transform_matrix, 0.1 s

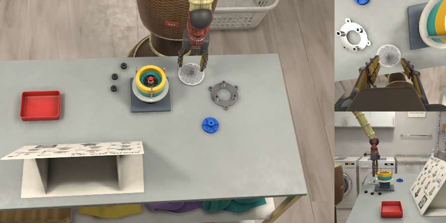R 460 109 85, 0 0 -100, 9 -100 0, 68. Base. Camera 1419 79 1522, -46 -2 -89, -14 99 5
matrix: 0.996 0.086 0.001 0.460 0.086 -0.996 0.000 0.109 0.001 0.001 -1.000 0.085; gripper: 0.068
base: 0.000 0.000 0.000

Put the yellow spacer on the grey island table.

matrix: 0.996 0.085 0.000 0.472 0.085 -0.996 -0.001 0.093 0.000 0.001 -1.000 0.135; gripper: 0.103
